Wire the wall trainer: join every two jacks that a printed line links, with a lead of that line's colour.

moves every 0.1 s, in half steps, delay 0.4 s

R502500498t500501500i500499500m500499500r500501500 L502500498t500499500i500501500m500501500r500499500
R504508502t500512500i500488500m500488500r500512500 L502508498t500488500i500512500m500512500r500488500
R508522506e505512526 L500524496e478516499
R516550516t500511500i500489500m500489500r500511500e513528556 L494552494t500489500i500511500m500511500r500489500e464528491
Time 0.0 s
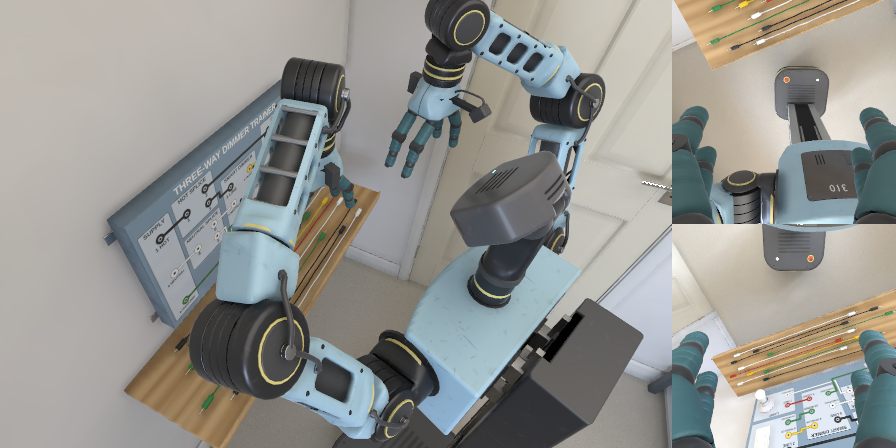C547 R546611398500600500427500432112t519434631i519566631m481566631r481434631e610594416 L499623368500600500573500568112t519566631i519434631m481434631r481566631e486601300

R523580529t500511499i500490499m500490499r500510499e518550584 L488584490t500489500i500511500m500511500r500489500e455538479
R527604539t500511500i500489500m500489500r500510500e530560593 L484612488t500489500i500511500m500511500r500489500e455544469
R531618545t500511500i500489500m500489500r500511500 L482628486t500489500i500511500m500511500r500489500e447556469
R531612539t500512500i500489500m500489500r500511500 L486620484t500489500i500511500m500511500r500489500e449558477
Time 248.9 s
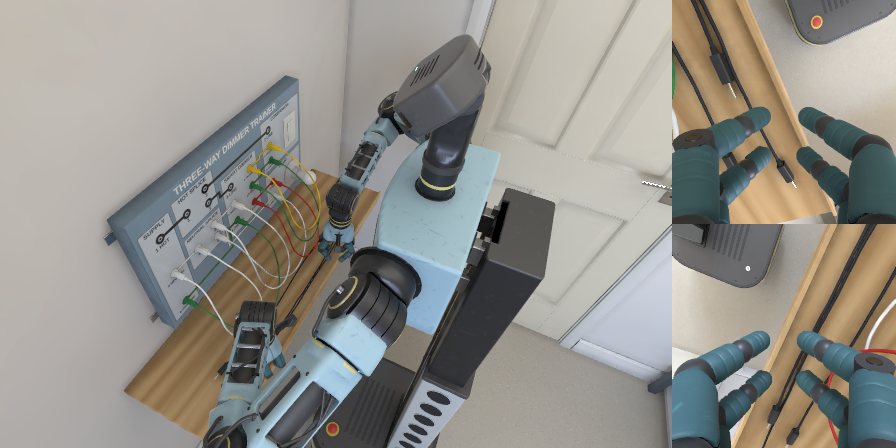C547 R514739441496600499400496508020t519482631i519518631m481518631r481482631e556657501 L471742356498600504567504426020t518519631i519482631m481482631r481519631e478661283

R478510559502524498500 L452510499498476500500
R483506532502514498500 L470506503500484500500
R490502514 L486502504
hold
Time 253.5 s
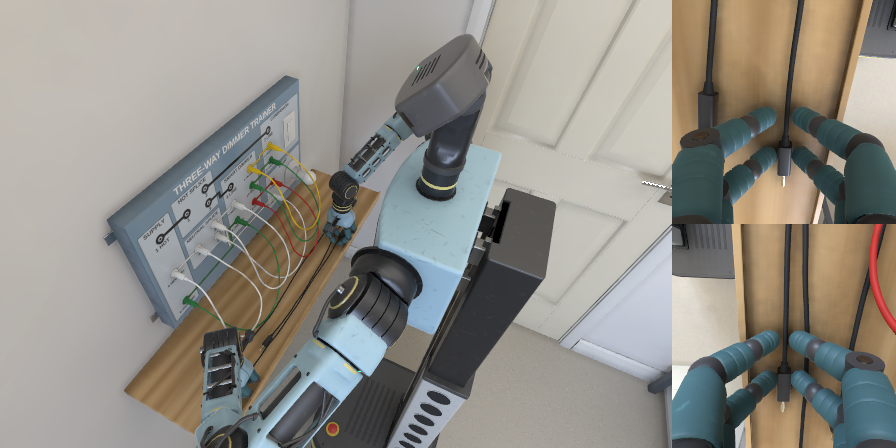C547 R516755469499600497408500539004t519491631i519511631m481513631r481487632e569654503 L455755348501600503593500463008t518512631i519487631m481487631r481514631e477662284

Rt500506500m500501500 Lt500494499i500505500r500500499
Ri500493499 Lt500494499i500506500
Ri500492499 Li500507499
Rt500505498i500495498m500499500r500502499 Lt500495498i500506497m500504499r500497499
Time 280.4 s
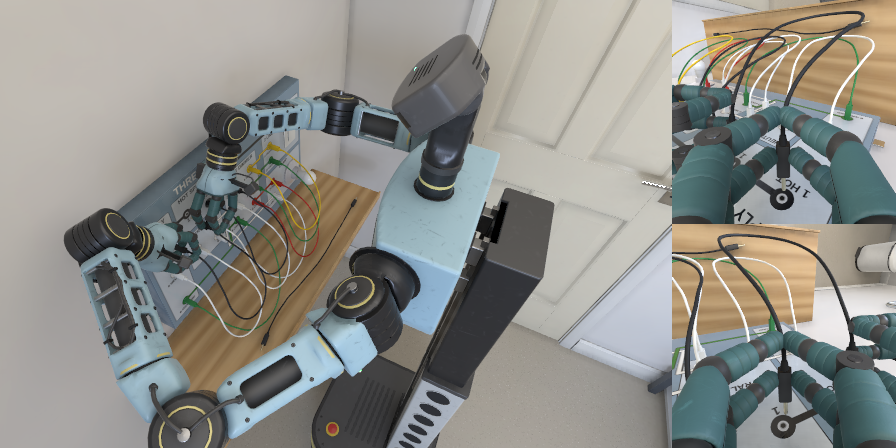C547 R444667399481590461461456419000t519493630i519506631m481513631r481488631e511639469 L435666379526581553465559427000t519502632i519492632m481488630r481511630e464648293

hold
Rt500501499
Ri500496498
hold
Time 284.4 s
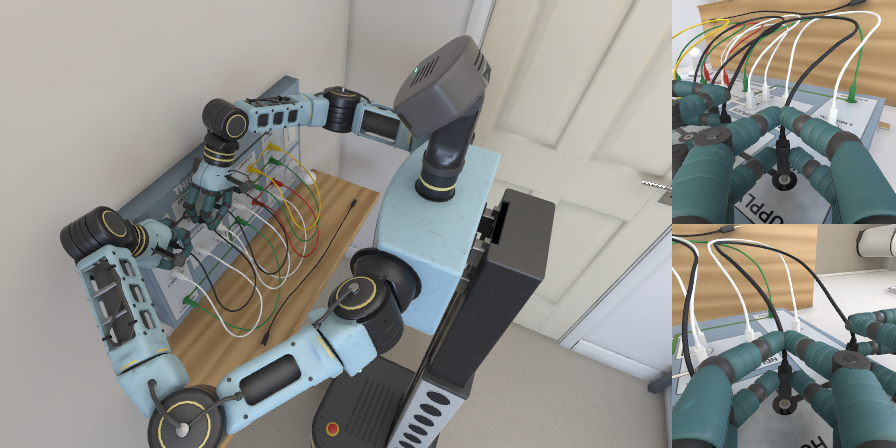C547 R440666402475589463459456420000t519495631i519505632m481512631r481489631e511637469 L430666382520581555462559428000t519502632i519492632m481488630r481511630e463649295

hold
R500498502
R496498506t500521488i500468478m500471483r500529482 L496498504t500478487i500533479m500527485r500473484
R490500508t500528482i500460467m500462473r500538472 L490498508500498500500t500472479i500541467m500536474r500464474
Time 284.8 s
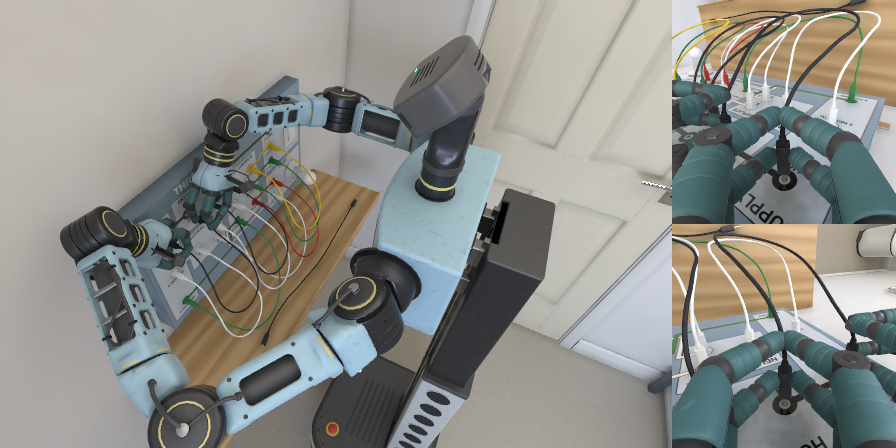C547 R440666402475589463459456420000t519495631i519505632m481512631r481489631e511637469 L430666382520581555462559428000t519502632i519492632m481488630r481511630e463649295

R486500510t500528481i500459466m500461472r500538471 L486500510t500471479i500542466m500537474r500463473
R484500510 L484500510
R486500510 L484500510
R488498510r500538471 L484498510
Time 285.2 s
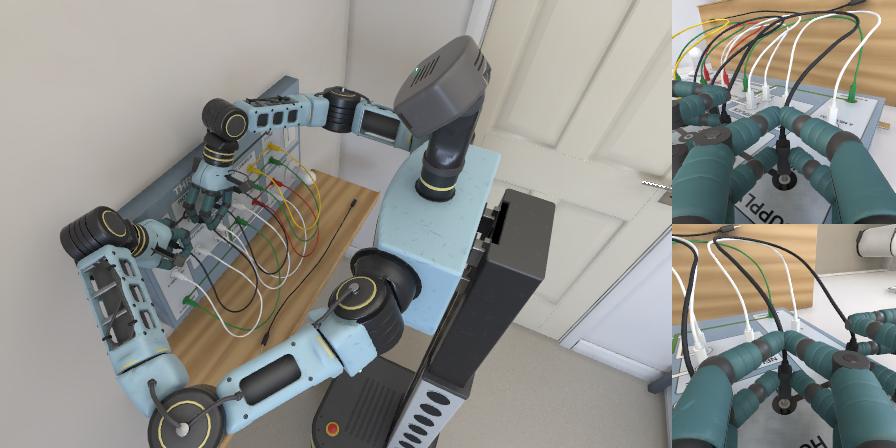C547 R440666402475590463459456420000t519495631i519505632m481512631r481490631e511637469 L430666382520581555462559428000t519502632i519492632m481489630r481511630e463649295

R486500510 L478500513
R484500512 L474500515
R484502512
R482502512
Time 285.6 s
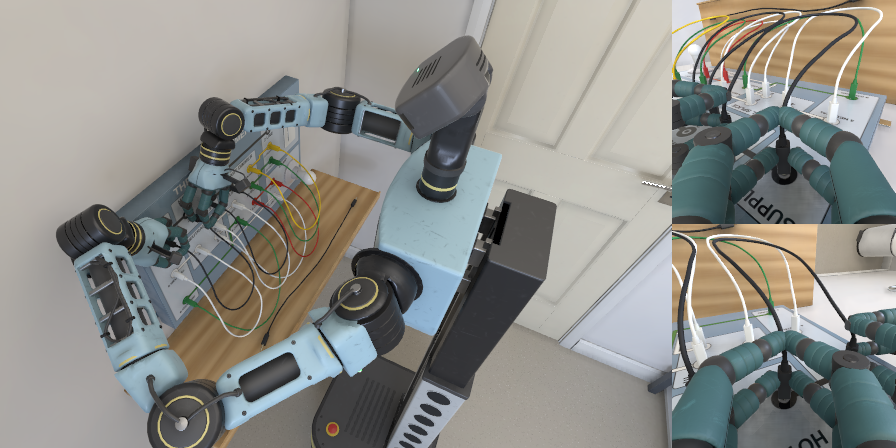C547 R438666402475590463460456420000t519496630i519505632m481511631r481490631e510637468 L428666383520581555463559428000t519501631i519492632m481489630r481510630e462649297

R478502513 L486500510
R474502515 L488500508
R474502517
R476502515 L490502508m500536474
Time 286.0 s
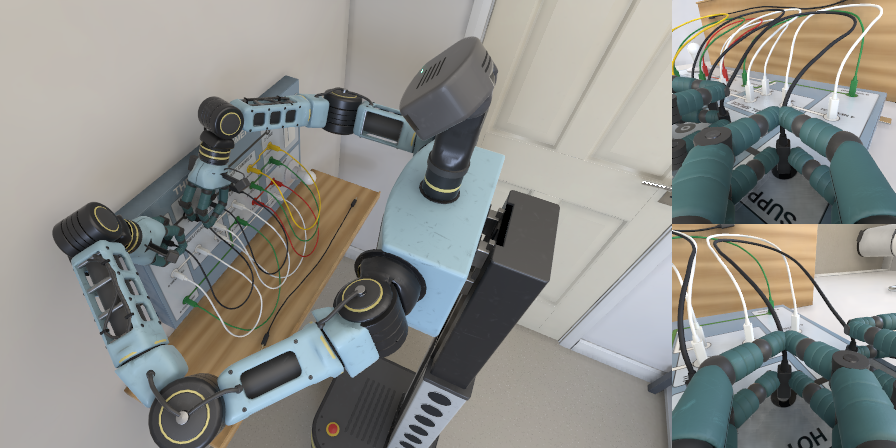C547 R438665402475590463460456420000t519496630i519505632m481511630r481490631e510637467 L427666383520581555463558428000t519501631i519492632m481489630r481511630e460650300

R484502512 L494502506
R496502506 L500502504
R508502500 L506500500
R512500498 L510500498
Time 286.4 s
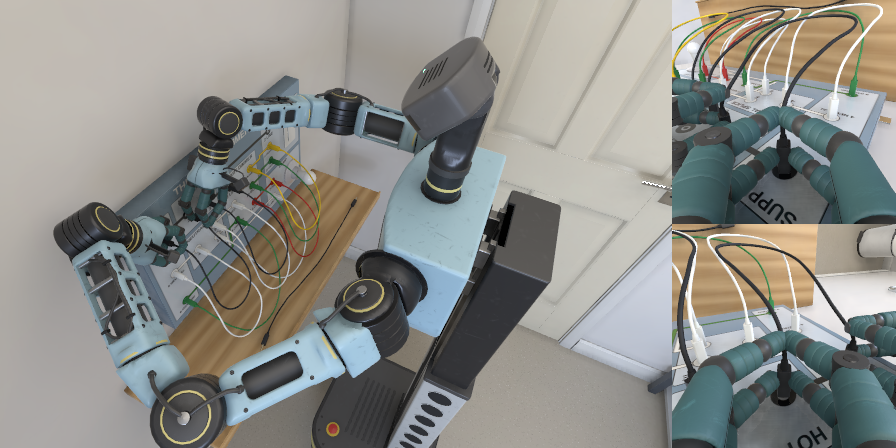C547 R438665403476590463460456420000t519496630i519505632m481511630r481489631e510637466 L427666383520581555463558428000t519501631i519492632m481489630r481511630e460650300

R512500498
L510498498
hold
hold
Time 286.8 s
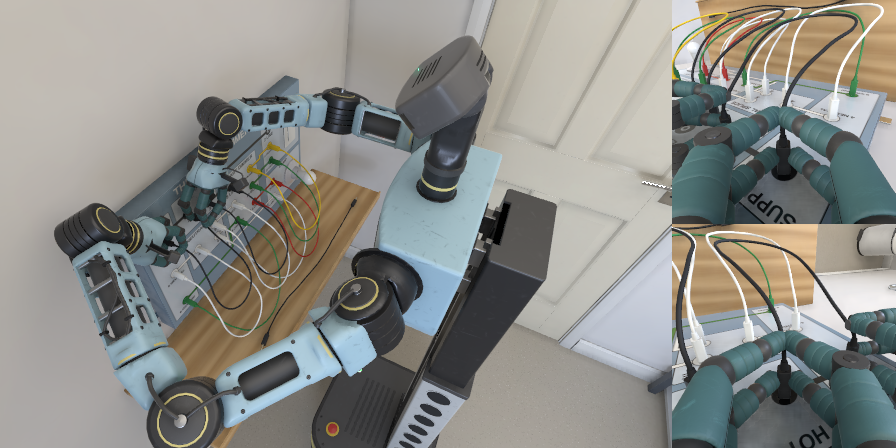C547 R437666403475589463459456420000t519496630i519505632m481511631r481490631e510637468 L427666383520581555463559428000t519501631i519492632m481489630r481510630e461649298

hold
hold
R508498500 L508496500
hold
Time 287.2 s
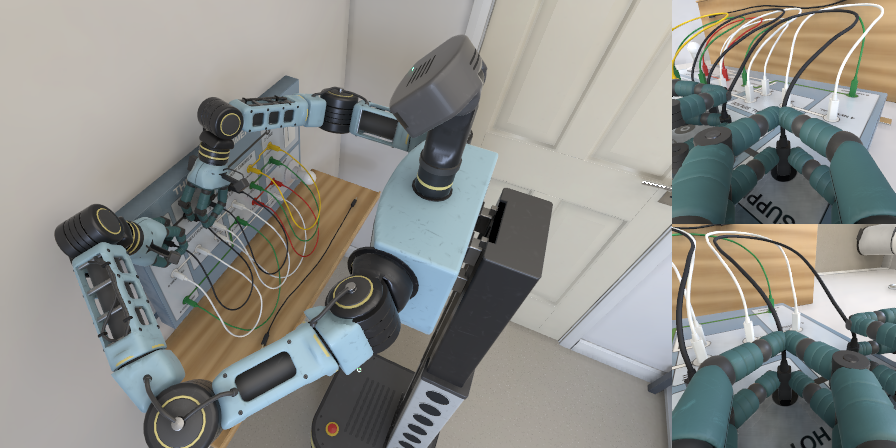C547 R437666403474589463459456420000t519496630i519505632m481511631r481490631e510637469 L427666383520581556463559428000t519501631i519492632m481489630r481510630e462649297

hold
hold
Rt500527482 L508498498
Rt500521487i500466474m500468479r500532478 Lt500479485i500535474m500530480r500469479
Rt500504495i500487490m500486492r500514492 Lt500497495i500515490m500513493r500486493
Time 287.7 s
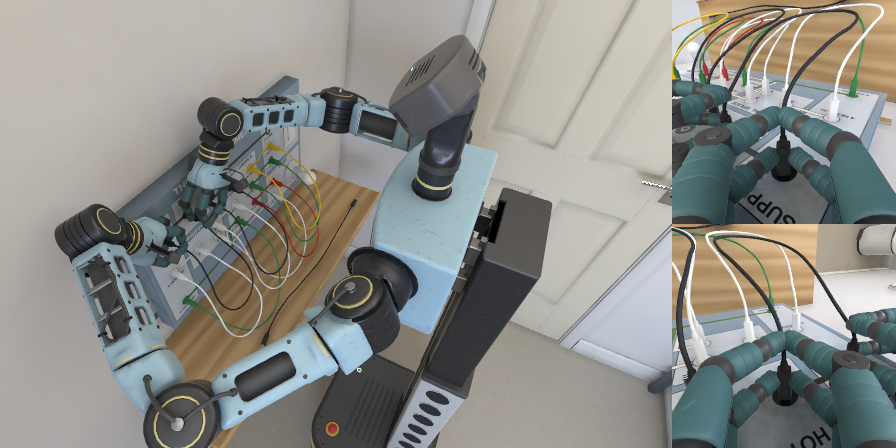C547 R437666403474589463460456420000t519496630i519505632m481511631r481490631e511637469 L427666383520581556463559428000t519501631i519492632m481489630r481510630e462649297

Rt500489500i500508498m500503499r500496499 Lt500513499i500494498m500497500r500504500
Rt500486501i500513499m500507500r500492500 Lt500516500i500489499m500493501r500508501
Rt500487502m500507501r500492501 Lt500515501i500489501m500493501r500508501
Rt500494501 Lt500507501m500494501
Ri500504501m500502501r500498501 Lm500498501r500502501
R500500502
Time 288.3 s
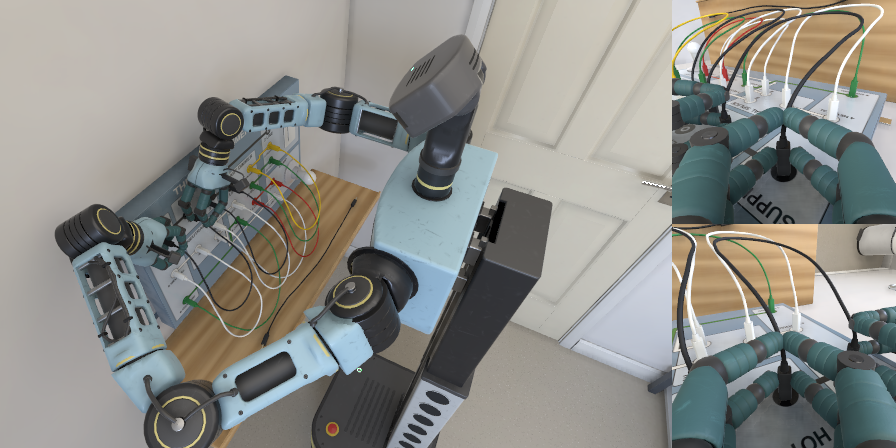C547 R438666403475589463459456420006t519488630i519510630m481514630r481486630e511637469 L428666383520581556463559428006t519511630i519489630m481486630r481514630e462649296

Lt500499500r500499500
hold
R506496500
R506494500 L504494498
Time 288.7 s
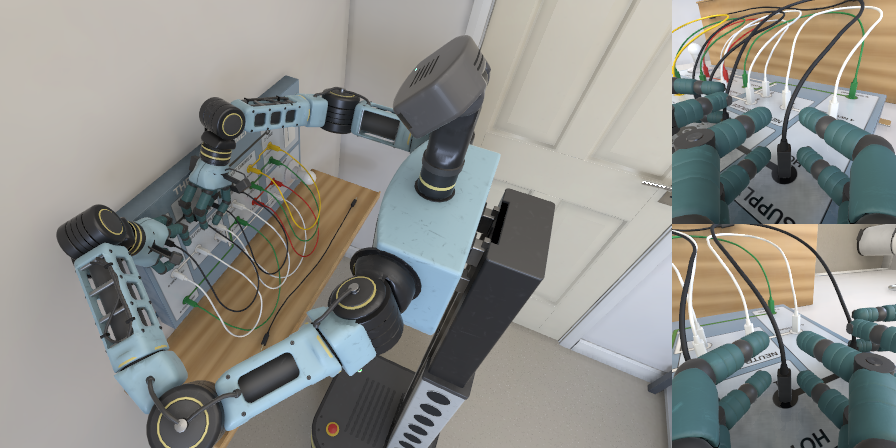C547 R438666403475589463459456420020t519481631i519518631m481519631r481481631e511637468 L428666383520581556463559428020t519519631i519483631m481481631r481519631e462649297

R512482504 L504484488
R520466511 L503468476
R533466527500506498500 L513462476496494500500
R547476541500512496500 L524462483492484498500
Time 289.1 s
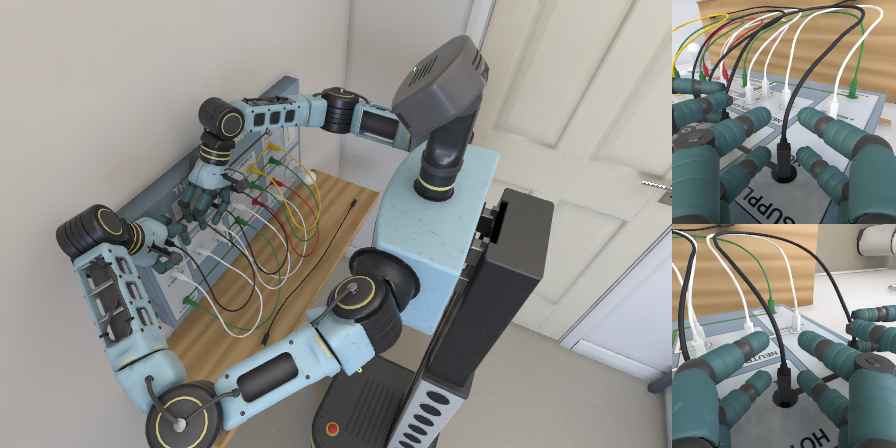C547 R438666403475589463459456420021t519481631i519518631m481519631r481481631e511637468 L428666383520581556463559428019t519518631i519482631m481482631r481518631e462649297

R564490562502520492500 L538466495488474496500
R580498580502524492500 L548468503484464494500
R590500592502528490500 L556474511482460494500
R594502596502530488500e576504584 L562480518480458491500
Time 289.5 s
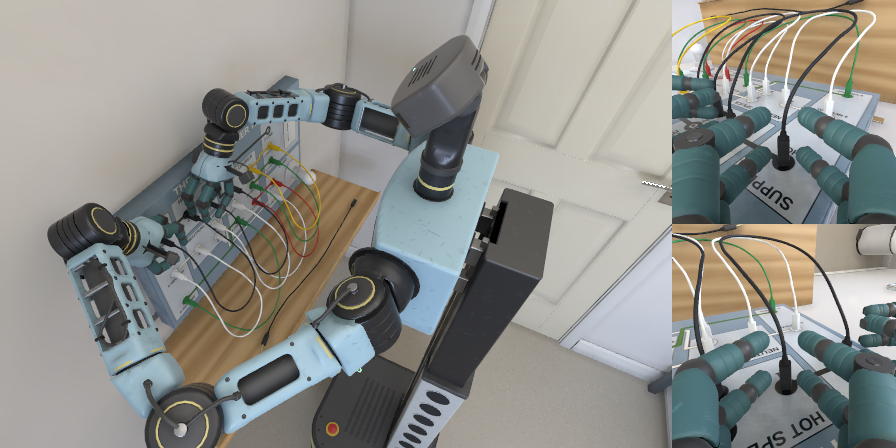C547 R441661405474590464458456421021t519481631i519518631m481519631r481482631e512636470 L428662379519581555464558427019t519518631i519482631m481482631r481518631e463648295

R596504596502530488500 L563490524480458491500
R594506596502530488500 L565496530480456491500
R594510596502532488500 L565506534480456491500
R592512596502532486500 L569514538480456491500
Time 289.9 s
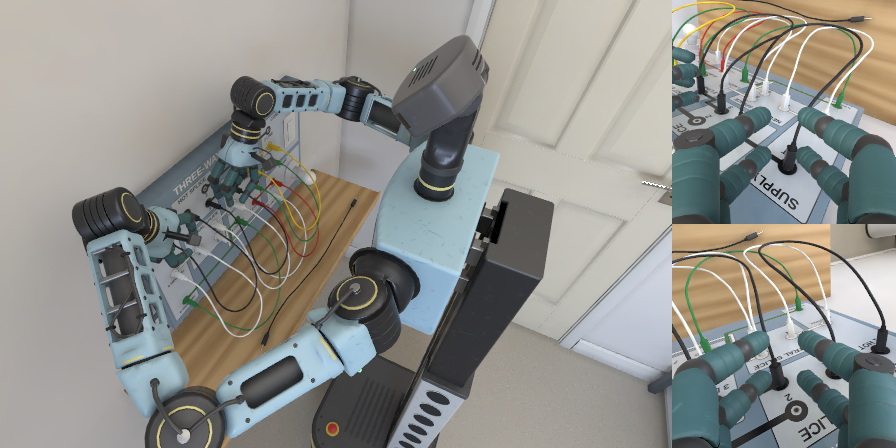C547 R455661420473591469444459428021t519481631i519518631m481519631r481482632e523638486 L437657380510586550485551415019t519518631i519482631m481482631r481518631e464644293

R590516594502532486500 L571524540480456491500
R588520594502532486500 L573532540480456491500
R586526594502532486500 L575542540480456491500
R584530592502532488500e611500529 L577548540480458489500
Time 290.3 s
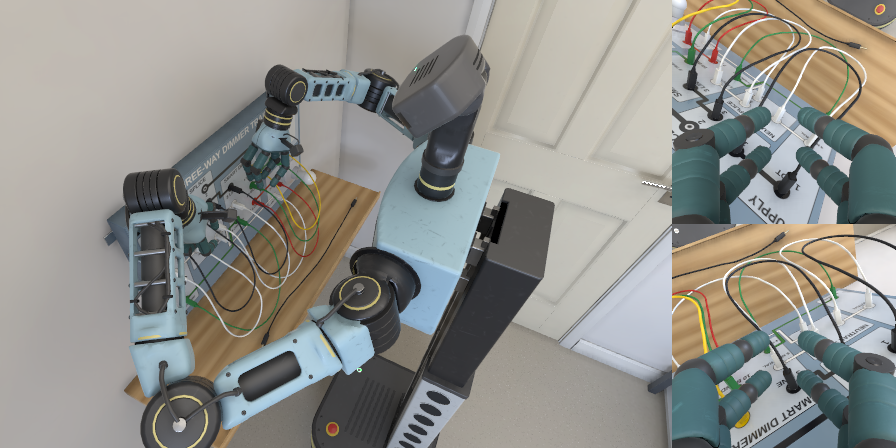C547 R469662434473593474431463438021t519481631i519518631m481519631r481482632e535638495 L446657384503591542506542409019t519518631i519482631m481482631r481518631e462643295

R582538592502532488500e616494519 L579558538480458489500e476508565
R582542592502532488500e618496513 L579566534480456491500e480510570
R580550592502534486500e616498505 L579578530480456491500e484516568
R578558592504534486500 L581588524480456491500
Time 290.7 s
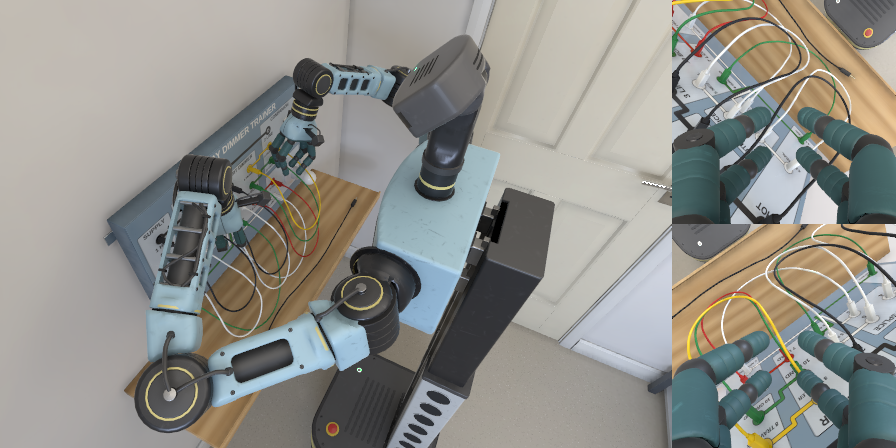C547 R483665450475595480419468452021t519481631i519518631m481519631r481482632e552639503 L458663391498595531531530410019t519518631i519482631m481482631r481518631e458643303

R574570590504536486500 L578600518482458492500
R570578588504536486500 L576610510482460492500
R566588584504536486500 L568618500484462494500
R562594580504534486500 L560624490484466494500
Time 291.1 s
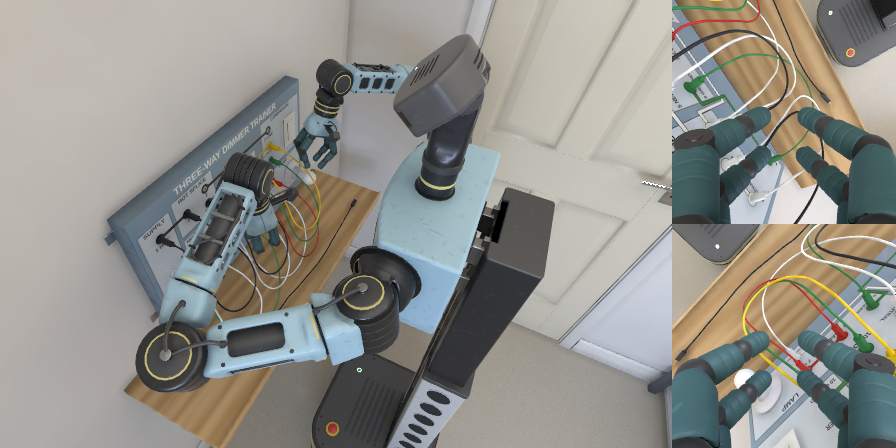C547 R496673465478596485409474468021t519481631i519518631m481519631r481482632e572639506 L471675397496598519554518418019t519518631i519482631m481482631r481518631e454645315

R556602571504534488500 L547628479488470494500
R552608567504534488500 L533632471490474496500
R549614559504534488500 L517632462492480496500
R545618555504534488500 L503632456494484498500
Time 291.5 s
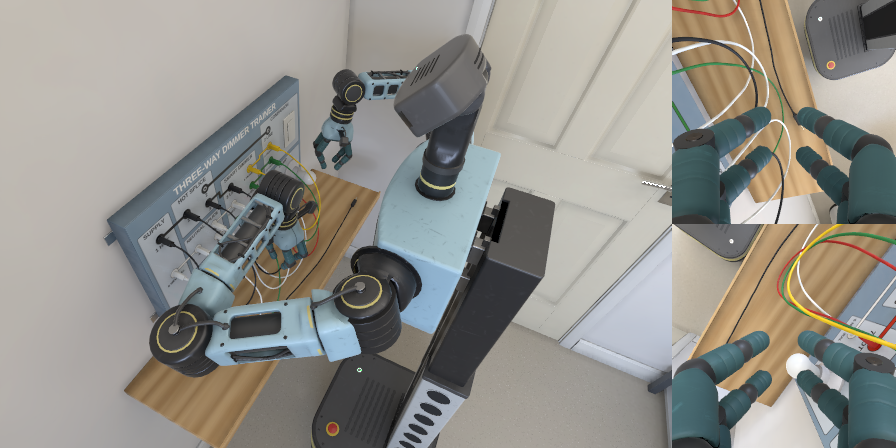C547 R507686481483598491403482487021t519481631i519518631m481519631r481482632e590638503 L483693398498600508572507431019t519518631i519482631m481482631r481518631e454652325

R541622549504534488500 L487628454496490498500e521532451
R537624547504532490500 L473622453
R535628541504532490500 L455610457
R533628539502530490500 L443600461
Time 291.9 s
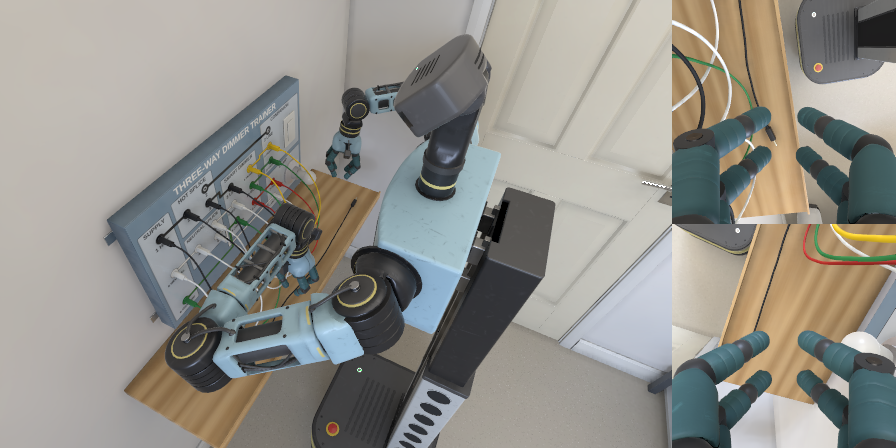C547 R517708493489599495401490508021t519481631i519518631m481519631r481482632e598637501 L488718393500600501582500443019t519518631i519482631m481482631r481518631e458665322

R531622533502530490500 L437580472
R527610529502526492500 L436562486502502502500
R521584523504520494500 L446538497
R516558514504514496500 L460522503
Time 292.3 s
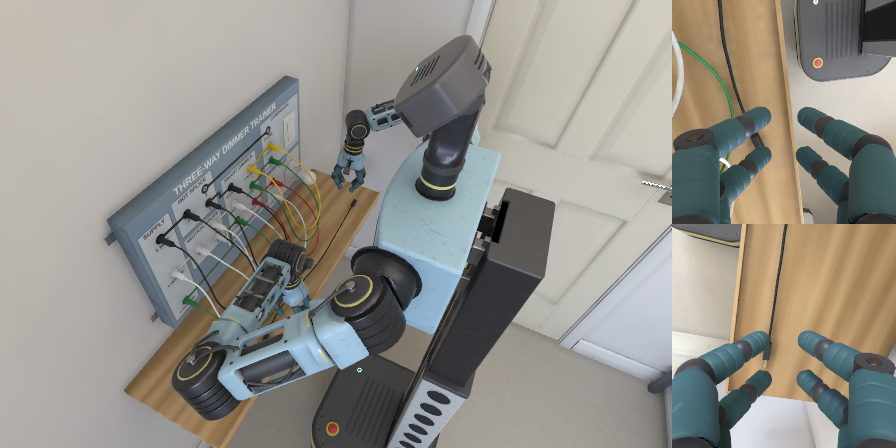C547 R523729501495600498404496527021t519481631i519518631m481519631r481482632e595641501 L482738386501600499584499445019t519518631i519482631m481482631r481518631e461668314

R508532506 L478508503
R504514502
R502502498500502500500
hold
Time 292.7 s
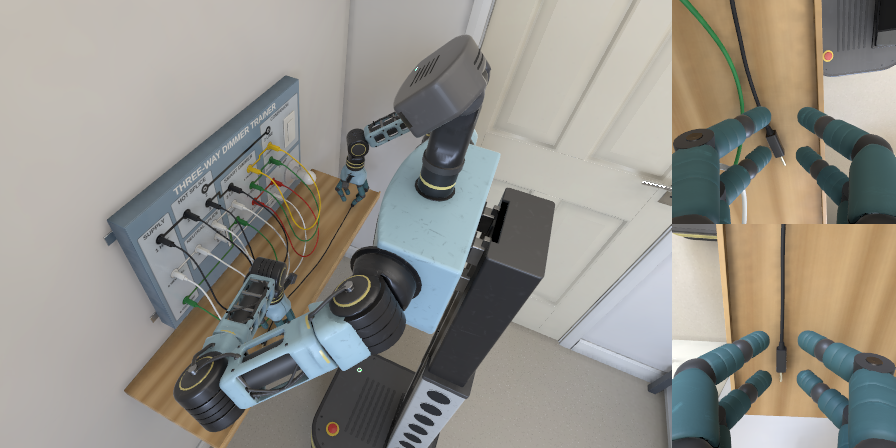C547 R527744506499600499408499538021t519481631i519518631m481519631r481482632e591646502 L473746385500600500583500444019t519518631i519482631m481482631r481518631e462669312

hold
R500498498
hold
hold
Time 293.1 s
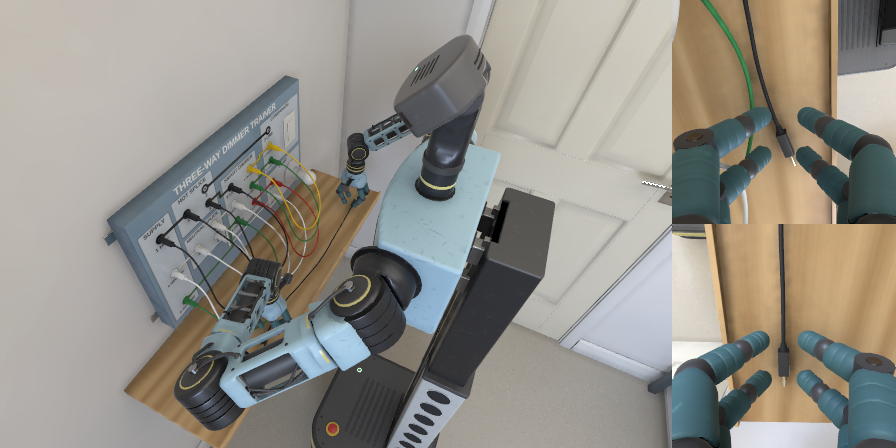C547 R527747507500600500409500540021t519481631i519518631m481519631r481482632e590647502 L471747385500600500583500444019t519518631i519482631m481482631r481518631e462669313

R498498496 L500500496
hold
R498498496
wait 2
R504520498498500502500 L498504496502494498500
R506538498494500502500 L494508494502486498500
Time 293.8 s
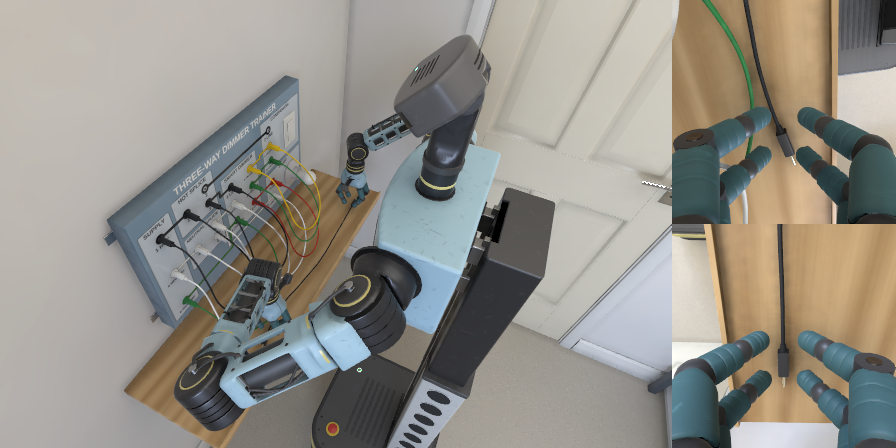C547 R527747506500600500409500541021t519481631i519518631m481519631r481482631e590647502 L471747385500600500583500444019t519518631i519482631m481482631r481518631e462669313

R508548498 L490518492504474496500
R504542498e482514502 L490524490504468496500
R502526498 L492532492504472498500
R500512498 L496536494
L498532496502492500500
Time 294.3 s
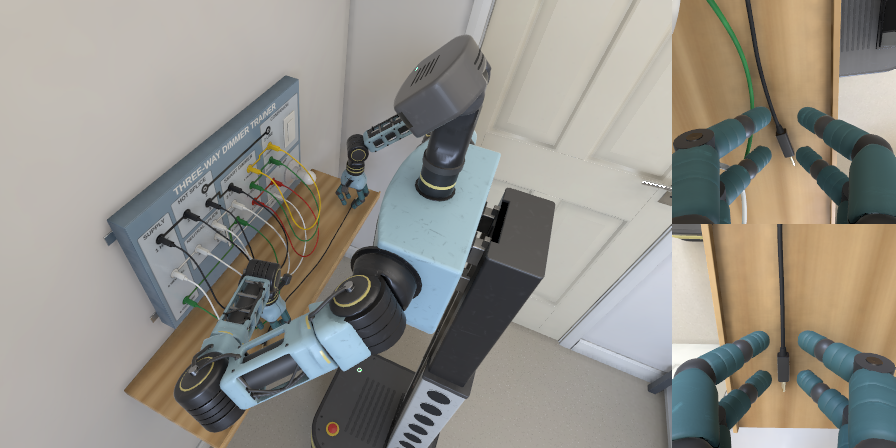C547 R527750506499600499409500541021t519481631i519518631m481519631r481482631e589649502 L470747385501600501585500447019t519518631i519482631m481482631r481518631e463669312

L500522498
Rr500501500 L500512500
hold
hold
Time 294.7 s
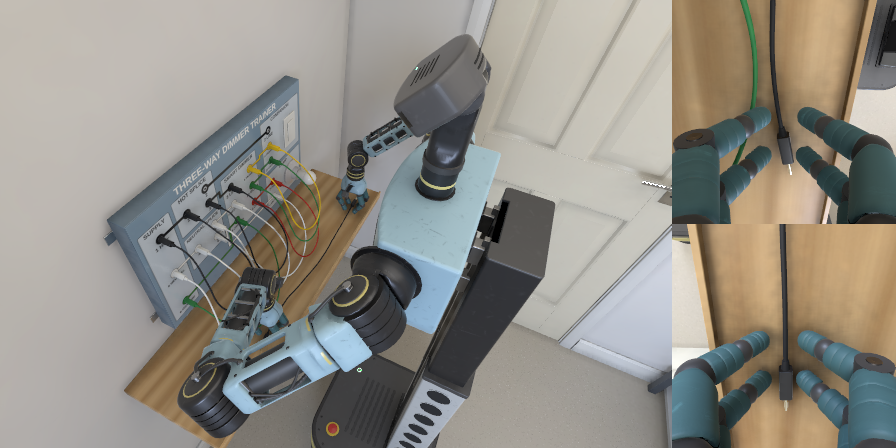C547 R528755506499600497409500541021t519481631i519518631m481518631r481481631e587650503 L469752384502600503592500461019t519518631i519482631m481482631r481518631e464671311

Rr500501499
hold
hold
Rt500505500i500495500m500495500r500504500 Lt500496500i500505500m500505500r500495500
Rm500496500 L502502498
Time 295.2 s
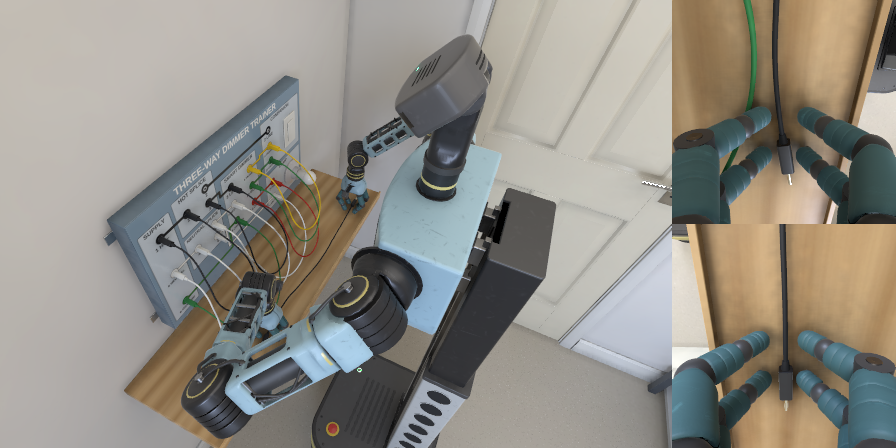C547 R527755506499600498409500541021t519481631i519518631m481518631r481482631e586650503 L468755384501600503592500462019t519518631i519482631m481482631r481518631e465672311

Rt500505500i500495500m500496500 Lt500496500i500505500m500505500r500495500
R504502496t500505500i500495500m500495500r500504500 Lt500496500i500505500m500505500r500494500
Rt500505500i500495500r500504500 Lt500496500i500505500m500505500r500494500
Rt500505500i500495500m500495500r500504500 Lt500496500i500505500m500505500r500494500
Rt500505500i500495500m500495500r500504500 Lt500496500i500505500m500501499r500499499
Rt500505500i500495500m500499500r500499500 Lt500496500i500505500m500500499
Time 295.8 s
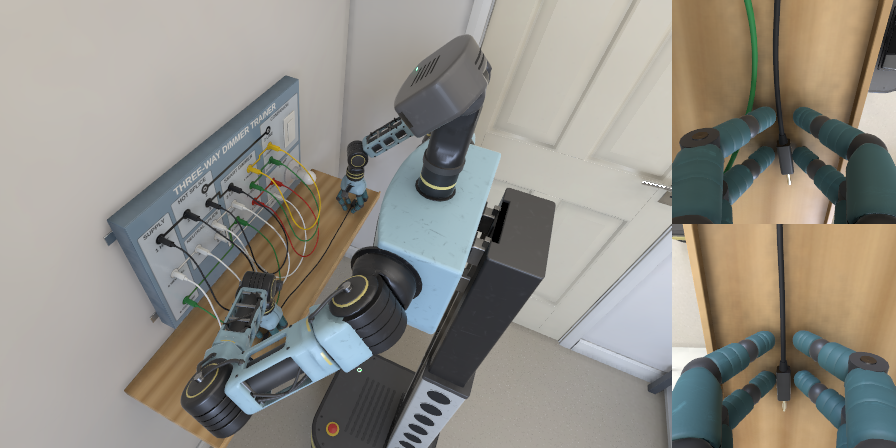C547 R527755506499600498409500541011t519487631i519514631m481516631r481485631e586650503 L468755384501600503592500462011t519514631i519487631m481485631r481514631e465672311

Rt500502499i500497499m500496499r500503499 Lt500496500i500505500
Rt500506497i500490495m500488496r500511496 Lt500495500i500506500r500499500
Rt500510494i500483491m500481492r500518492 Lt500495500i500506499r500499500
Rt500513494i500480489m500478490r500521490 Lt500494499i500506499r500500501
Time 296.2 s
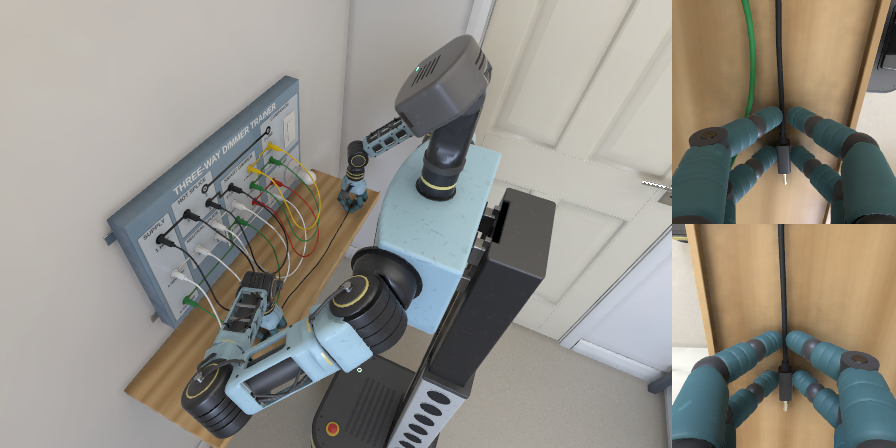C547 R527755506499600498409500541000t519493631i519508631m481514632r481488631e587650503 L469755384502600503592500462000t519509631i519492631m481487631r481513632e465672311

Rt500512494 Lt500496498i500507497m500503499r500496499
Lt500491495i500514493m500511496r500488495
Lt500486493i500521489m500518493r500481492
Lt500485492i500524487m500520491r500480490
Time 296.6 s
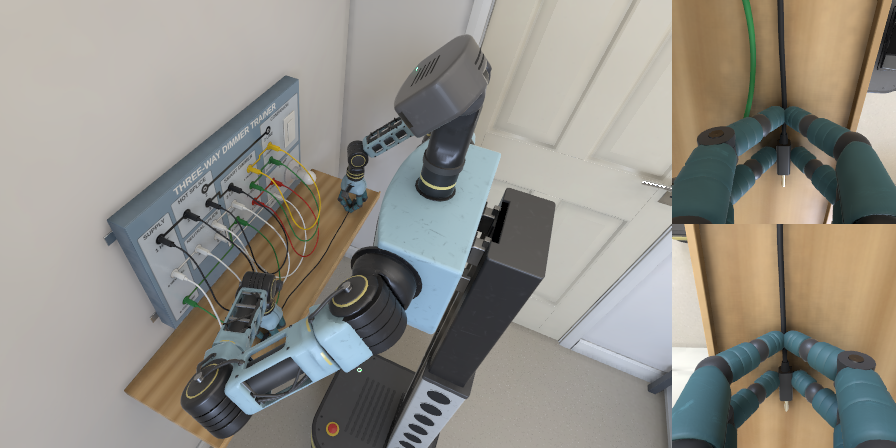C547 R527755506499600498409500541000t519494630i519507631m481513631r481490631e586650503 L469755384502600503592500462000t519507632i519494633m481486631r481513631e465672311

Li500523487m500519491
hold
Lr500481491
hold
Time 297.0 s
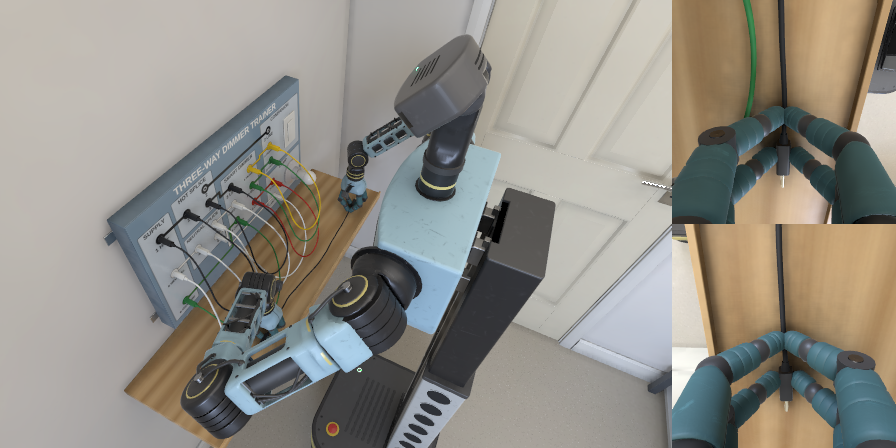C547 R527755506499600498409500541000t519495630i519506631m481513631r481490631e587650503 L468755384502600504592500462000t519505631i519494632m481488631r481511631e465672311

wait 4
R504498498 L502498498
R504490498 L502490498
R502480498 L502478498
R500466498 L502468498e492484496
R500468496 L502468498e492484496
R502476498 Le494488498
hold
hold
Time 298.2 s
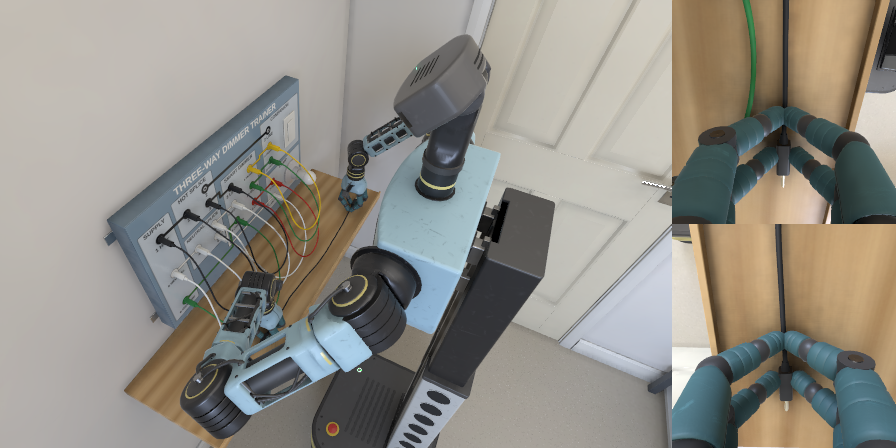C547 R528753506499600497409500541000t519495630i519506631m481513631r481490631e588649503 L469753384502600503592500462000t519505631i519495632m481488631r481511631e464671310

hold
hold
hold
hold
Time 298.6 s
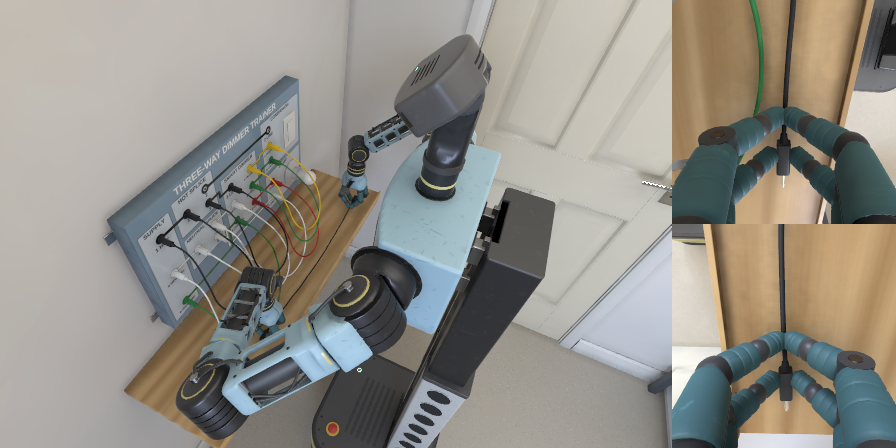C547 R528750506499600497409500541000t519495630i519506631m481513631r481490631e589648503 L469750384502600503592500462000t519505631i519495632m481488631r481511631e464669310

hold
hold
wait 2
R498486492500494502500 L512494492500506500500
R494468486500488502500 L526488489502512500500
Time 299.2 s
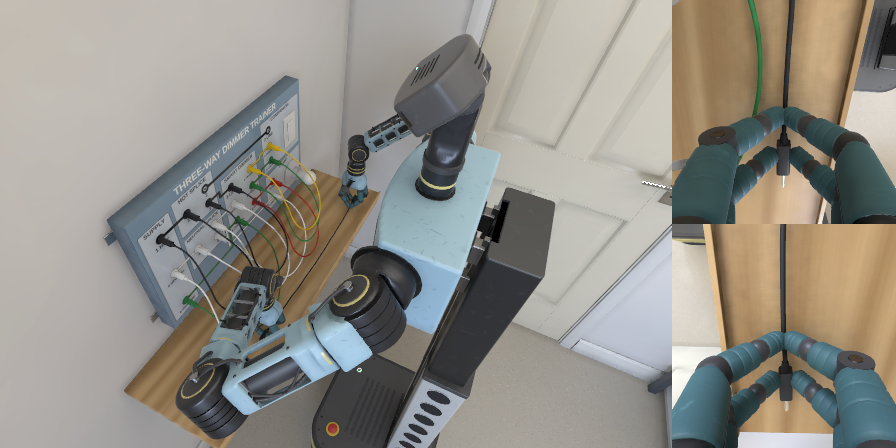C547 R528750506499600497409500541000t519495630i519506631m481513631r481490631e589648503 L469750384502600503592500462000t519505631i519495632m481488631r481511631e464669310

R487438474500476502500 L550468487502524502500
R481414464500466504500 L568450492504534502500
R477396455500458504500 L574426506504544502500
R475386453500454504500 L569408522504548502500
R473384453498452504500 L559394538504550502500e473474543
R473384455498452504500 L547386549504550502500
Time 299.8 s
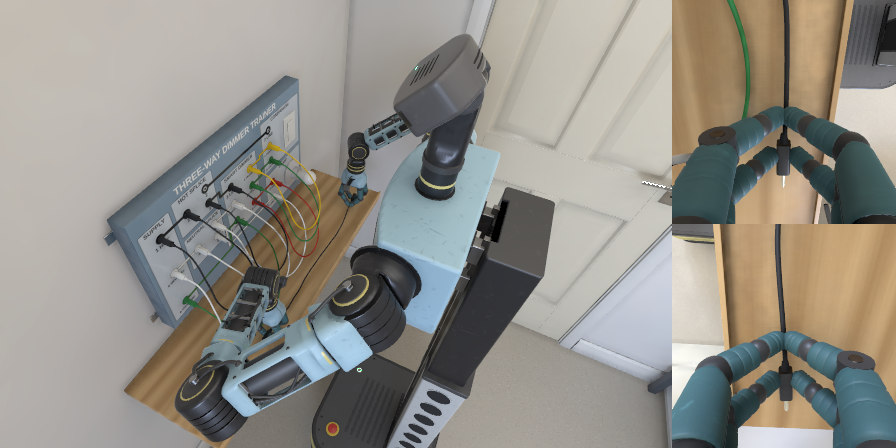C547 R526744504498600497406499533000t519495630i519506631m481513631r481490631e591645502 L474747383502600504589500454000t519505631i519495632m481488631r481511631e464668308

R473386457498452504500 L535382557502550502500
R471388459498452504500 L522380561502550502500
R471390459498452504500 L512380562504550502500
R469392461498454504500 L502382564504550502500
